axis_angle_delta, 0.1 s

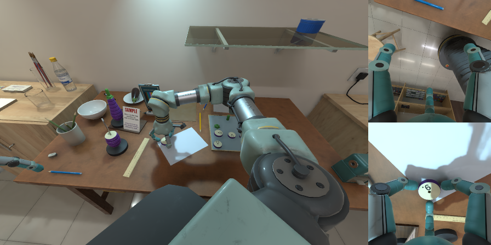R 478 -274 6, 0 0 -100, -23 97 0, 51, tips 0 -33 135, 29 17 134, -29 17 134. L 480 200 210, 0 0 -100, 0 -100 0, 142, tips 0 82 147, 71 -41 147, -71 -41 147. Base. Head -41 43. Camera 88 -55 547, 55 -48 -69, -66 -75 0

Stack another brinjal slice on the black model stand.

right position: 0.0 0.0 -0.2; rotation: 0.04 -0.94 0.33 0.1; gripper: 5.0; thumb: 0.0 0.0 -0.1; index: -0.1 -0.1 -0.1; middle: 0.1 0.0 -0.1
left position: 0.0 0.0 0.0
base: 0.0 0.0 0.0
